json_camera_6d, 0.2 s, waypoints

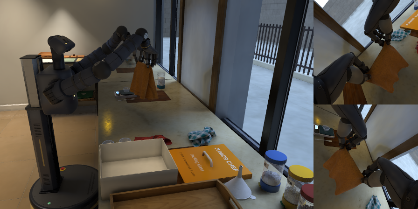R -49 -246 1511, 0 93 37, 48 -32 82, 2, tips 15 36 126, 22 53 126, 4 53 127, -13 47 122, -28 49 110. L -118 -285 1610, 1 93 36, -100 3 -5, 3, tips 16 -33 126, 21 -51 126, 4 -52 126, -13 -48 121, -28 -49 110. Base. Camera 707, 1 -94 -35
{"right": {"position": [-0.049, -0.246, 1.511], "rotation": [-0.878, -0.178, 0.444, 0.479, -0.321, 0.817], "gripper": 0.002, "thumb": [0.015, 0.036, 0.126], "index": [0.022, 0.053, 0.126], "middle": [0.004, 0.053, 0.127], "ring": [-0.013, 0.047, 0.122], "little": [-0.028, 0.049, 0.110]}, "left": {"position": [-0.118, -0.285, 1.610], "rotation": [0.058, 0.358, -0.932, -0.998, 0.027, -0.052], "gripper": 0.003, "thumb": [0.016, -0.033, 0.126], "index": [0.021, -0.051, 0.126], "middle": [0.004, -0.052, 0.126], "ring": [-0.013, -0.048, 0.121], "little": [-0.028, -0.049, 0.110]}, "base": [0.000, 0.000, 0.000]}

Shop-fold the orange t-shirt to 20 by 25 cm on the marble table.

{"right": {"position": [-0.049, -0.246, 1.511], "rotation": [-0.878, -0.177, 0.444, 0.478, -0.321, 0.818], "gripper": 0.000, "thumb": [0.017, 0.057, 0.119], "index": [0.020, 0.041, 0.122], "middle": [0.004, 0.046, 0.123], "ring": [-0.013, 0.047, 0.122], "little": [-0.028, 0.049, 0.110]}, "left": {"position": [-0.118, -0.285, 1.611], "rotation": [0.058, 0.359, -0.931, -0.998, 0.027, -0.051], "gripper": 0.000, "thumb": [0.016, -0.055, 0.119], "index": [0.020, -0.040, 0.122], "middle": [0.005, -0.047, 0.123], "ring": [-0.013, -0.047, 0.121], "little": [-0.028, -0.049, 0.110]}, "base": [0.000, 0.000, 0.000]}
